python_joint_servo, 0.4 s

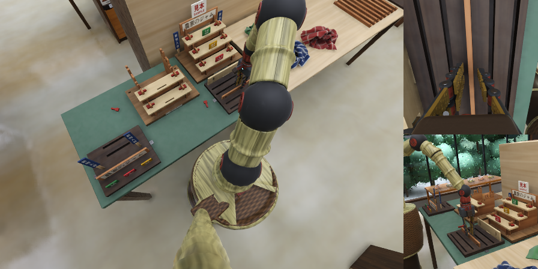R joints 46 26 38 81 0 34 44, 439 -428 41, 0 0 -100, -100 0 0, 27. Torso joints 248. Base. Camera 22 154 912, 29 -20 -93, -57 -82 0
arm.servo_j([0.810, 0.462, 0.656, 1.420, 0.004, 0.600, 0.761])
arm.gripper.move(0.027)
torso.move(0.248)
base.move(0.000, 0.000, 0.000)

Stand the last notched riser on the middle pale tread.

arm.servo_j([0.812, 0.491, 0.666, 1.407, 0.005, 0.572, 0.759])
